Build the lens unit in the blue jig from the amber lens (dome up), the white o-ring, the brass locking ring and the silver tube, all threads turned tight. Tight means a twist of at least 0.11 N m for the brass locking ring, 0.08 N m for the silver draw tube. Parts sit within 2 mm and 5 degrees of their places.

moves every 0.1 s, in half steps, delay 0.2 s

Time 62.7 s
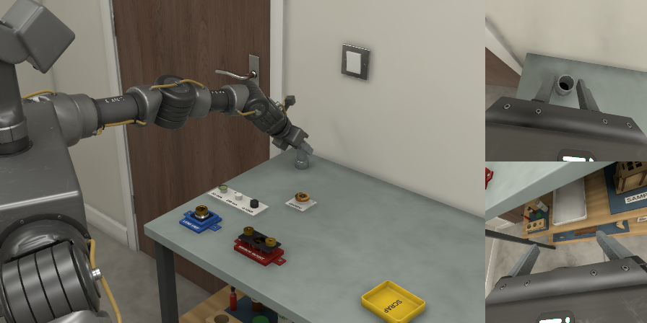C527 R523733476523568570579529446110e478706375 L544704665552571548568500426043e459638597

L500500500500500500480
hold
hold
hold
hold
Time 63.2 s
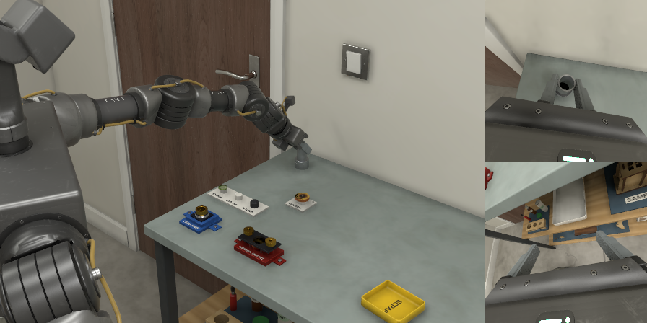C527 R523733476523568570579529446110e478706375 L544704665552571548568500427030e459638597

L500500500500500500492
Le496510499
hold
Le493514500
hold
Le493514500
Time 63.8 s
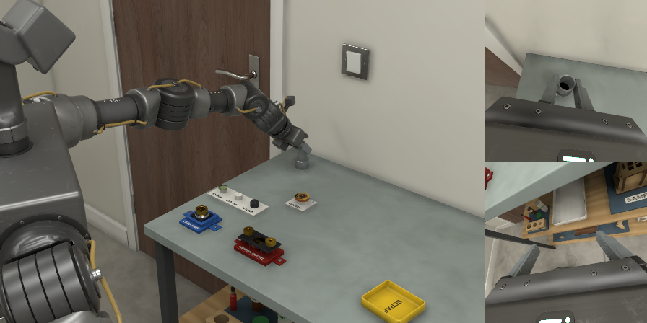C527 R523733476523568570579529446110e478706375 L544704665552571548568500426029e458640597

hold
Le490518503
hold
Le487520505
Le485522504
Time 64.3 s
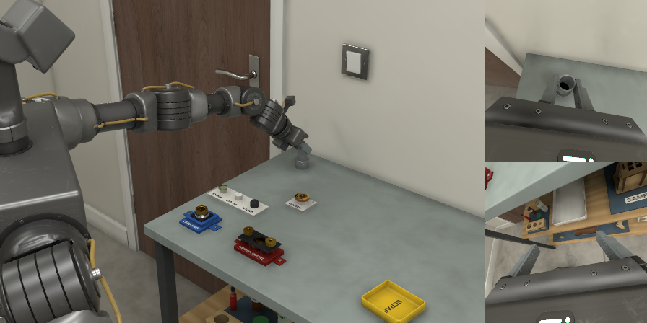C527 R523733476523568570579529446110e478706375 L544704665552571548568500427029e457644597

Le485526504
Le490524500
Le491526499
Le490528498
Le492530494
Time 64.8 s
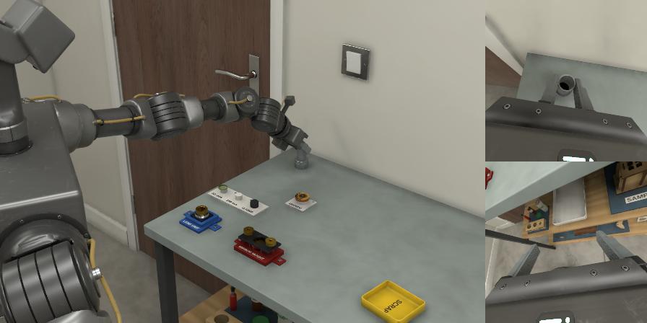C527 R523733476523568570579529446110e478706375 L544704665552571548568501426029e454649598

Le496528492
Le498528489
Le498530486
Le502528484
Le503528482
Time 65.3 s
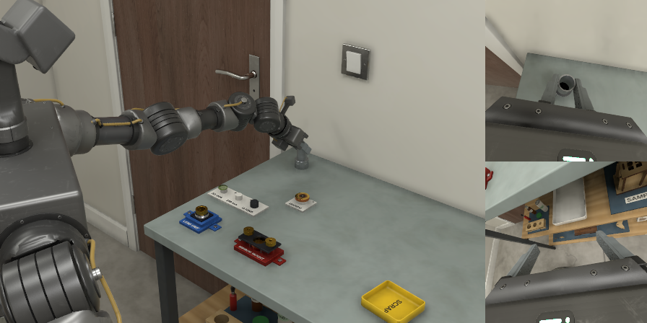C527 R523733476523568570579529446110e478706375 L544704665552571548568500426029e453657596

Le507526480
Le509522477
L500494500e511518478
L496480495e497520490
L489462488e479522505
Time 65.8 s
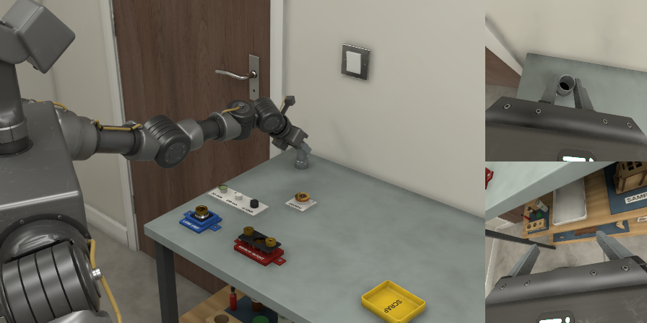C527 R523733476523568570579529446110e478706375 L544704665552571548568500426029e454663591

L469450468e454546509
L450444445498498499500e444568500
L429448423e442588479
L419454411500498500500e455592456
L410462405
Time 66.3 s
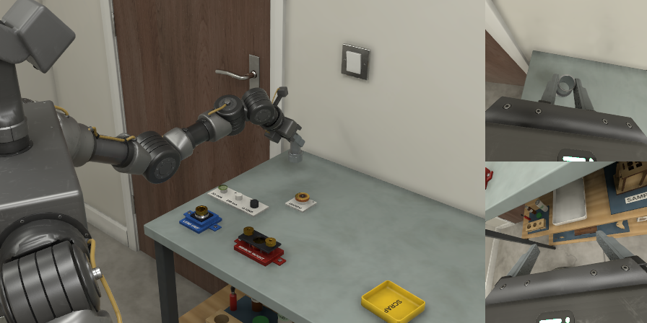C527 R523733476523568570579529446110e478706375 L535693655552571548569500427029e444676590

L407470403500498500500
L407476403
L405482402499496502500
L404486400e515554378
L405490399499496502500e508546378
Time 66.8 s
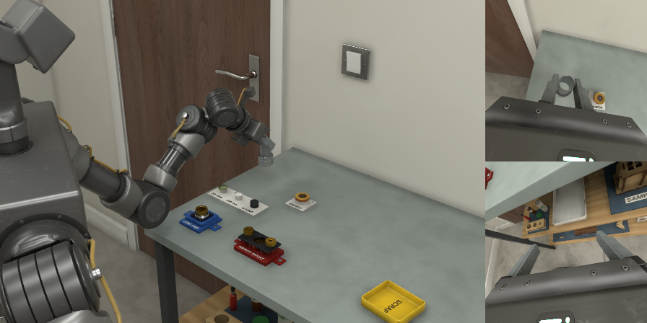C527 R523733476523568570579529446110e478706375 L512685631551570549570500428029e442696567

L403496398e501538381
L405500399500496500500e484536394
L407510400
L412518403e447538411
L424528420499498502500e418542440
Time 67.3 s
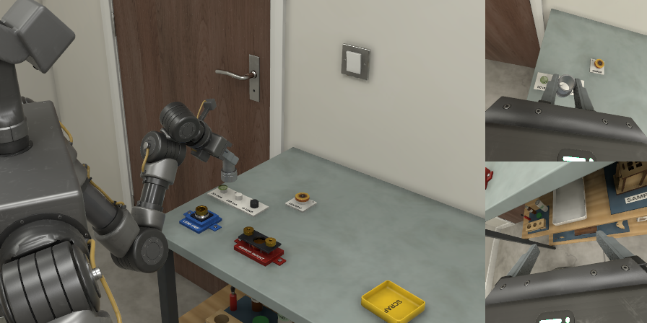C527 R523733476523568570579529446110e478706375 L488684606550570551572500430029e440707539

L443538438e396544471
L467540464e413532485
L487532484500500500500e446518486
L499520494
hold
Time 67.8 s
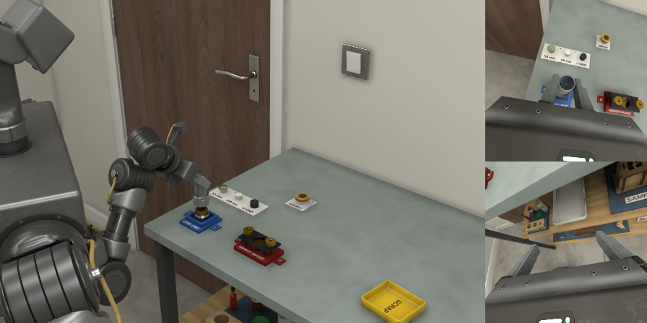C527 R523733476523568570579529446110e478706375 L475692593549570552573500431029e421715529

hold
hold
hold
L502506501
L502512501
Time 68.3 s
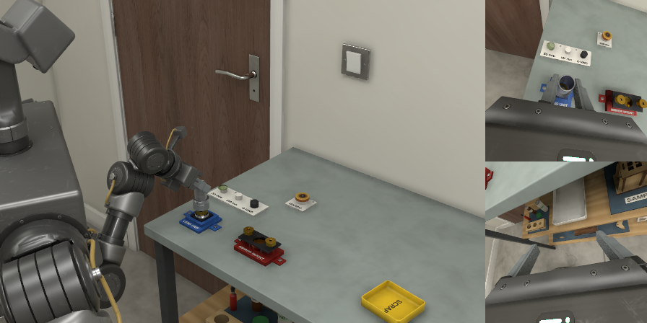C527 R523733476523568570579529446110e478706375 L475694592549570552573500431029e420716529

L499516502
L499516502
L500514500
L500512500
L500508500
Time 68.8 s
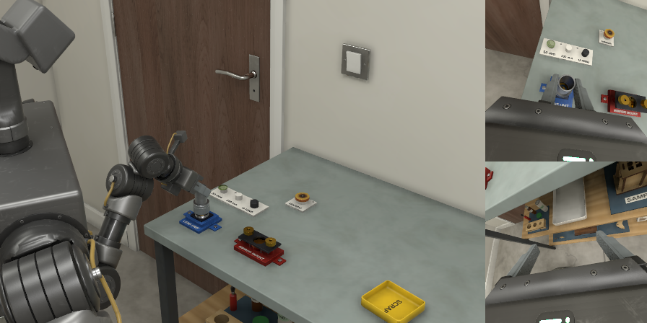C527 R523733476523568570579529446110e478706375 L475697593549570552573500431029e416716528

L500506500
hold
hold
L500500500500500500536
hold
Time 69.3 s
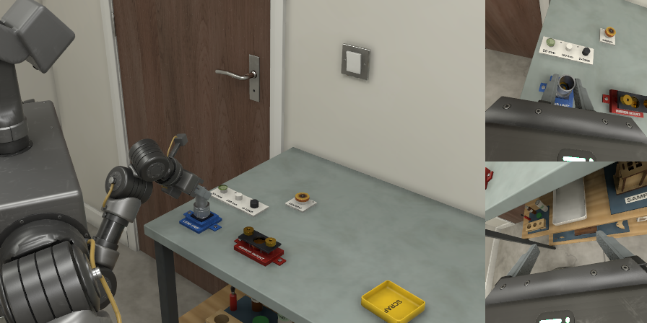C527 R523733476523568570579529446110e478706375 L475698593549570552573500431029e415717528

hold
hold
hold
hold
hold
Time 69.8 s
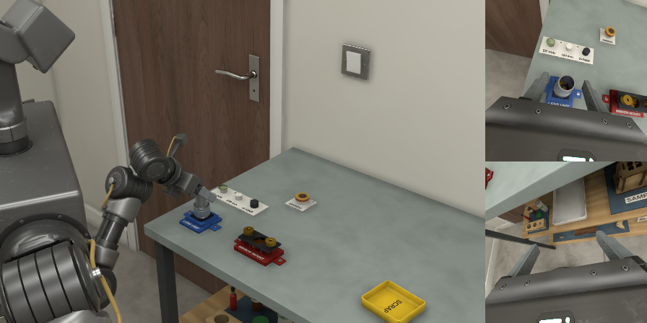C527 R523733476523568570579529446110e478706375 L475698593549570552573500431065e415717528

L498500499503510495500e477504491
L498498499510518490500e442510496
L499496502512520486500e391512548
L502492501511516488500e352500623
L500498500508516489500e338472682
L500502497507516490500e352434709
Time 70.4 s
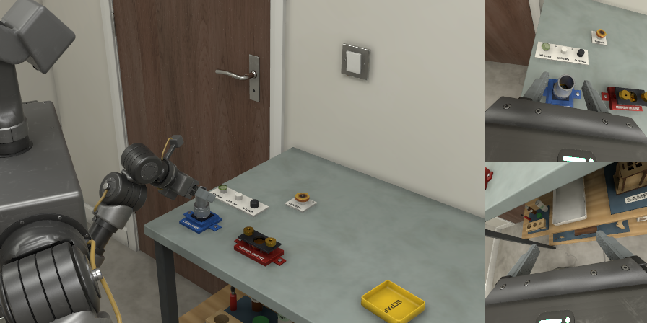C527 R523733476523567570579529446110e478706375 L476697593560563550564500423065e396718538

L503502492507516490500e396408703
L500500493506514492500e437392686
L505500489503512492500e480378674
L502500494503512492500e507356671
L495500504505508493500e514354647
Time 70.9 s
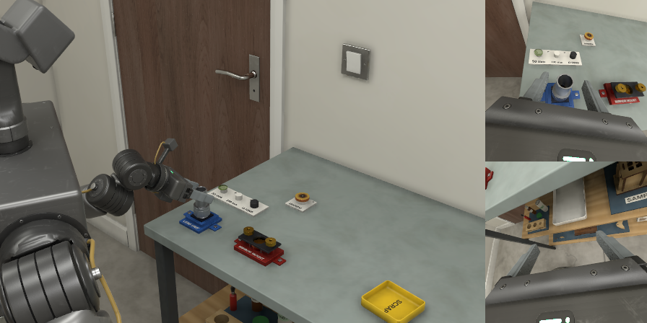C527 R523733476523568570579529446110e478706375 L476697591571555544553500415065e373696585

L488502506503508495500
L492500501506512492500e498380579
L494500498508520486500
L497500498506522487500
L499504494502514494500
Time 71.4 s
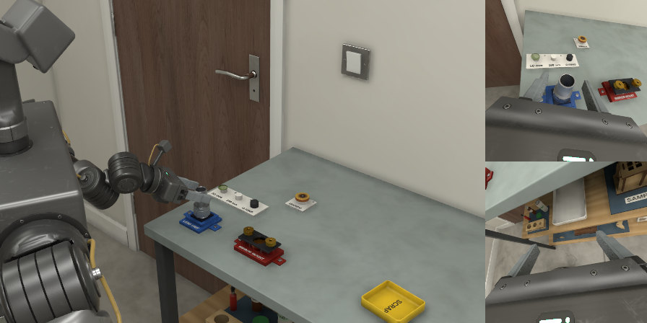C527 R523733476523568570579529446110e478706375 L475697592579546539544500410065e373665611

hold
hold
L498500499
hold
Le492508494
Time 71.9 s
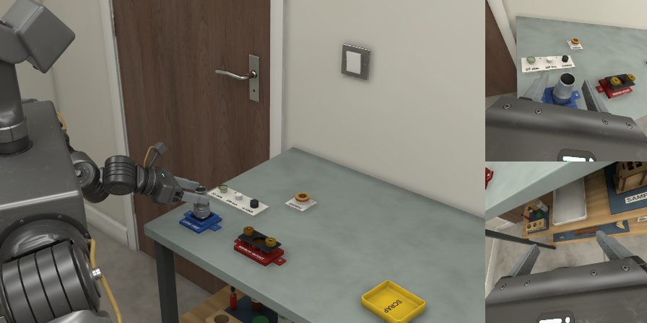C527 R523733476523568570579529446110e478706375 L475698592583544535539500408065e372659613

L501500498e479516488
Le474522482
Le471524479
Le471524479
Le468528475
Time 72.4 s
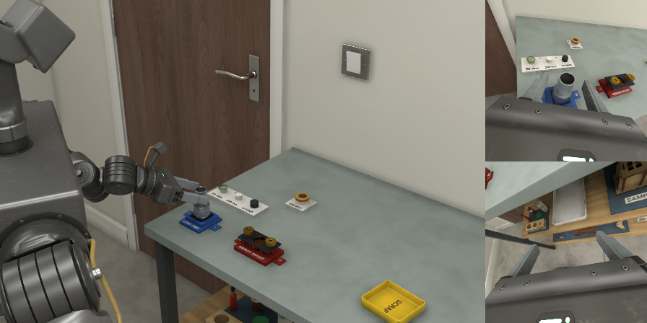C527 R523733476523568570579529446110e478706375 L475698592583544535539500408065e367662610

Le470530474
Le470532469
Le470534466
Le472540460
Le473544459
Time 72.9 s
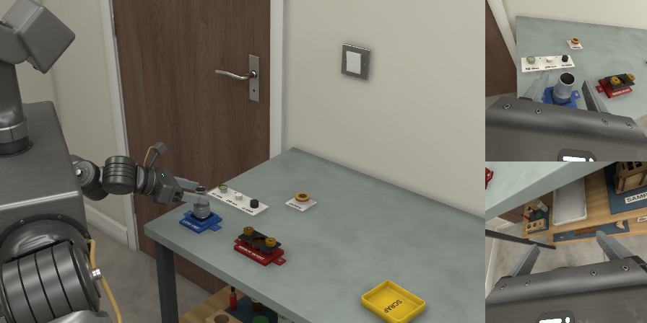C527 R523733476523568570579529446110e478706375 L475698592583544535539500408065e360670603

Le477544457
Le481544455
Le486548451
Le490550449
Le496552446
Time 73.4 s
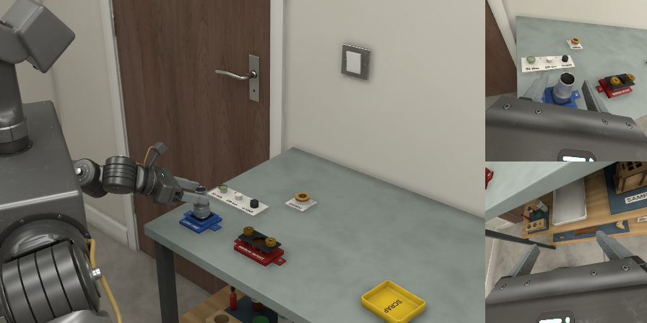C527 R523733476523568570579529446110e478706375 L475698592583544535539500408065e354681592

Le501550447
Le506550446
Le514550446
Le519550445
L501500498498500503500e523526482
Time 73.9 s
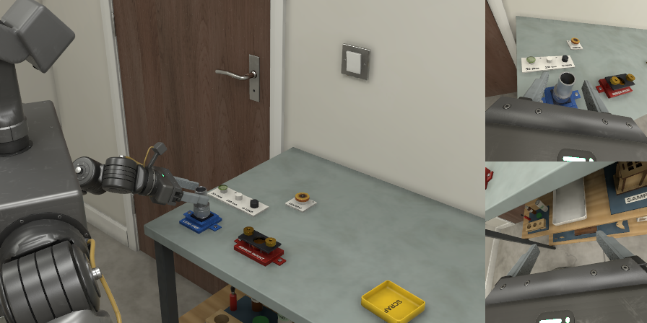C527 R523733476523568570579529446110e478706375 L475698592583544535539500408065e355694578

L502500497494498513500e529458577
L503500495491496520500e542390659
L507500493492498519500
L507502493492498514500
L498504499495498511500
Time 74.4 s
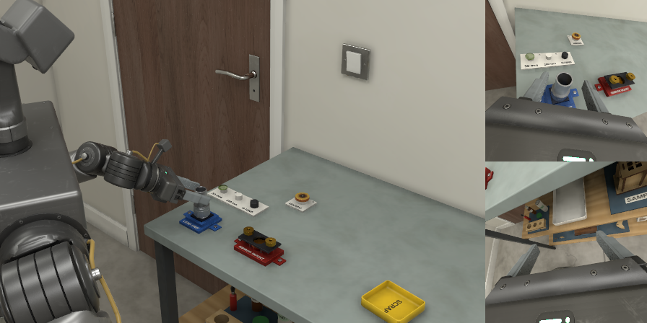C527 R523733476523568570579529446110e478706375 L476697591578553534540500408065e364683596

L492502504495496511500e547402575
L500506490493500510500e565420560
L504504491493500510500e580422556
L497504505495496511500e574420547
L490500515498494510500e562426537
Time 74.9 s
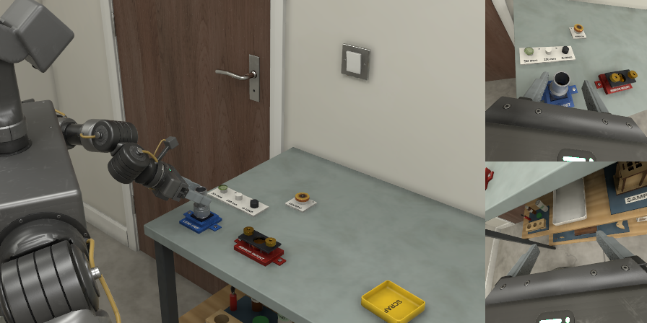C527 R523733476523568570579529446110e478706375 L476698589573561532541499409065e380660614

L493502507496496509500e560444523
L497504500493498510500e561456514
L499502504495496511500e564454513
L500500507494494515500e570446512
L499498504491494520500e572434509
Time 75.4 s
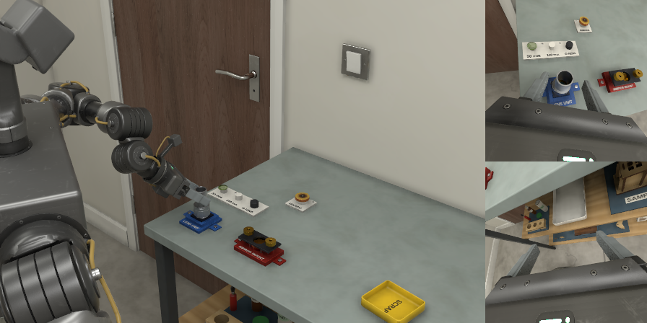C527 R523733476523568570579529446110e478706375 L475699591566568532545499411065e395646620

L498500503487492525500e567434506
L498502503487492525500e552440500
L499502502482486529500e549444500
L498504499467468533500e551430494
Re500500500 L500504497453444538500e553420491
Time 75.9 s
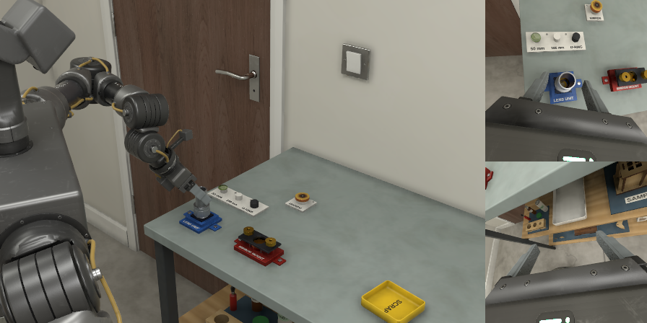C527 R523733476523568570579529446110e478706375 L474699592549582528551499414065e409631622

L500502497446422538500e551412487
L500502497449408535500e550414481
L497500500455398532500e547434479
L496500499466396527500e536458484
L497500498478390517500e521476491
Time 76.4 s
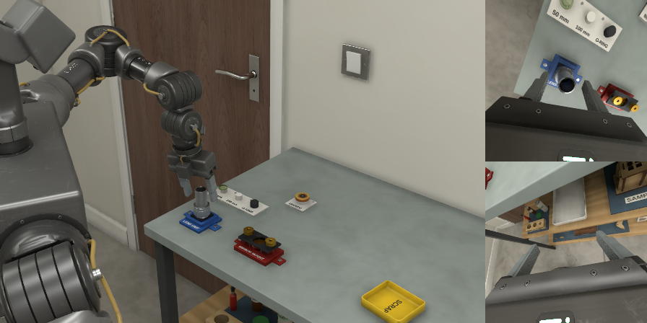C527 R523733476523568570579529446110e478706375 L474700591509599508594494467065e421611618

L498502499492390504500
L498500499500388500500
L498500499500388500500e500502500
L500500500500386500500
L500500500500388500500
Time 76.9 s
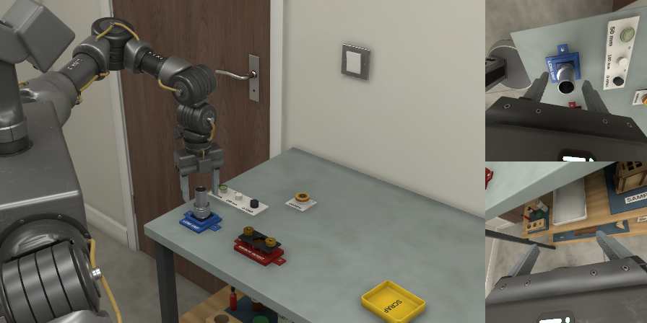C527 R523733476523568570579529446110e478706376 L474700591500600500581500559065e424609617

L500500500500386500500e500500500
L500500500500400500500e501488498
L500500500500438500500
L498500499500476500500
hold
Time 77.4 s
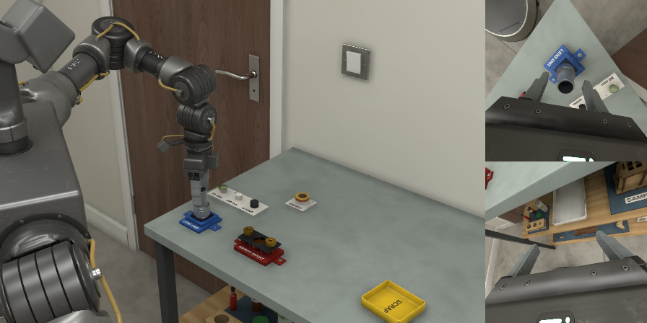C527 R523733476523568570579529446110e478706375 L474700591500600500510500599065e424608617

L500500500
L500500500500500500460
L500500500500500500460
L500500500500500500463
hold
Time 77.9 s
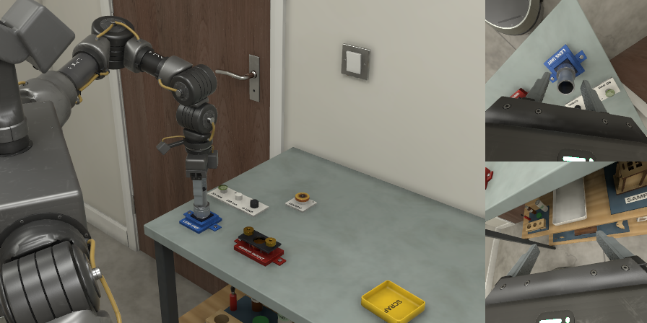C527 R523733476523568570579529446110e478706375 L474700591500600500508500600046e424608617

hold
hold
L500500500500502500500
L500500500500534500493
L500502500500580500500e505492496
L500502500500612500500
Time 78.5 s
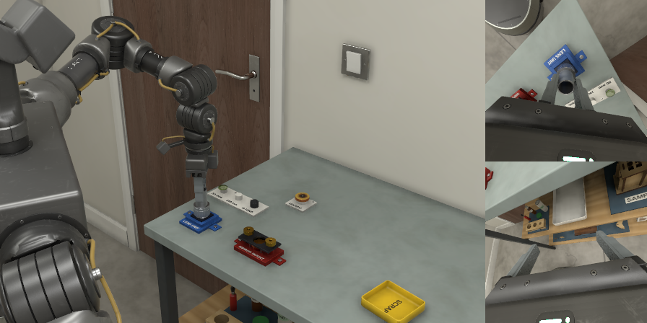C527 R523733476523568570579529446110e478706375 L474700591500600500515500599029e424608617

L500502500500622500500
L500502500500622500500
L500502500500622500500e502490497
L500502500500622500500
L498502499500622500500
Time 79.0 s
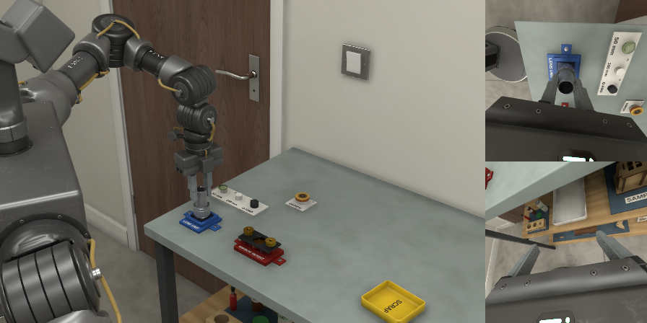C527 R523733476523568570579529446110e478706376 L474700591500600500592500539029e425606616

L498502499500622500500e502492497
L500502500500622500500
L500502500500622500500
L500502500500622500500
L500502500500622500500
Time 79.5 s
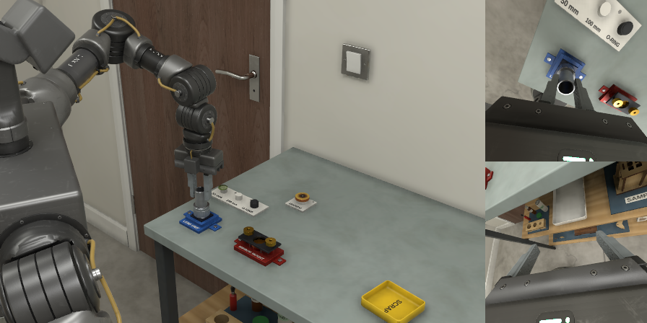C527 R523733476523568570579529446110e478706375 L474700591500600500580500439029e425604616

L500502500500622500500
L498502499500624500500
L500502500500622500500
L499502502500622500500
L499502502500622500500
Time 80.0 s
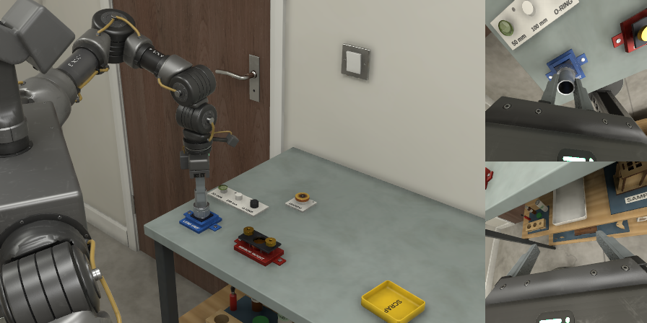C527 R523733476523568570579529446110e478706375 L474700591500600500487500401029e425604616

L499502502500622500500e498508503
L500502500500624500500
L500502500500622500500
L500502500500622500500
L499500502500622500500
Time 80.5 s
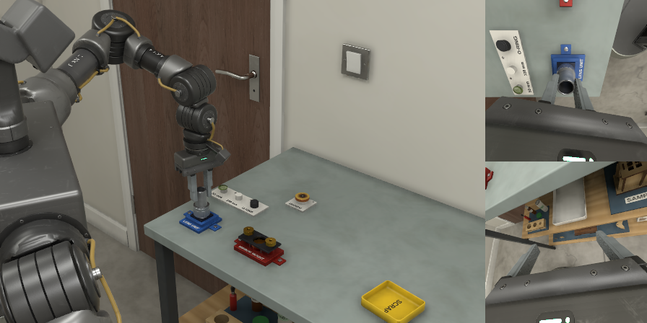C527 R523733476523568570579529446110e478706376 L474700591500600500407500463029e425605616

L499500502500620500500
L500500500500588500500
L500500500500544500500
hold
hold
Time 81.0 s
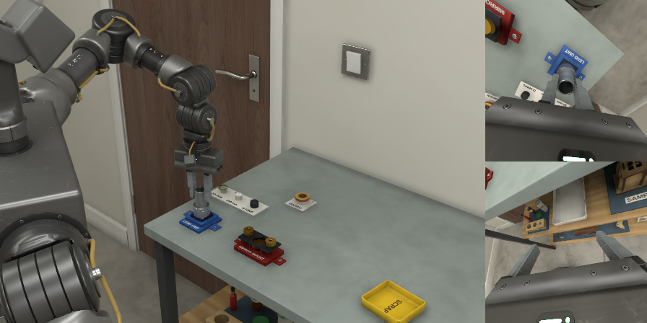C527 R523733476523568570579529446110e478706376 L474700591500600500409500542029e425604616

L500500500500500500510
L500500500500500500508
hold
hold
L500500500500498500500
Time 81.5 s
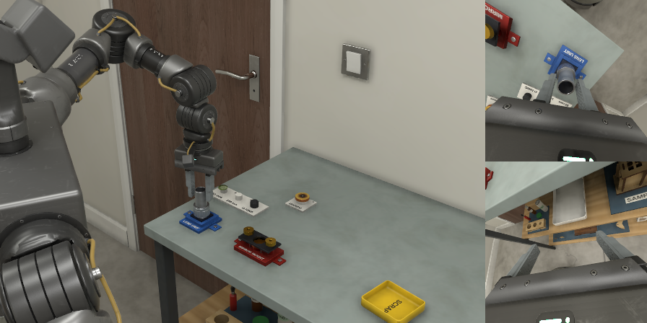C527 R523733476523568570579529446110e478706376 L474700591500600500410500543037e425604616

L500500500500464500500e501496498
L500498500500416500500
L500498500500382500500
L500498500500370500500
L500500500500370500500e495506504
